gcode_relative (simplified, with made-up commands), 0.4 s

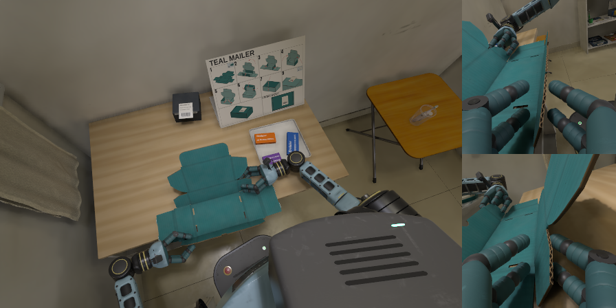R 379 -98 835, 15 97 -21, 94 -21 -27, 19, tips 19 -17 131, 19 18 131, -19 17 131, -19 -18 131. L 288 179 838, -8 -97 -24, -95 15 -28, 20, tips 18 18 131, 19 -18 131, -19 -18 131, -19 18 131. Base. Camera 152 75 1701, 38 -20 -90, -48 -87 -1

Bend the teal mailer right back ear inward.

T1 G91 G1 X2.5 Y-53.4 Z21.2 A-2.0 B0.4 C-3.6 S19.7
T2 G91 G1 X18.7 Y51.4 Z17.6 A2.4 B2.7 C0.1 S19.8
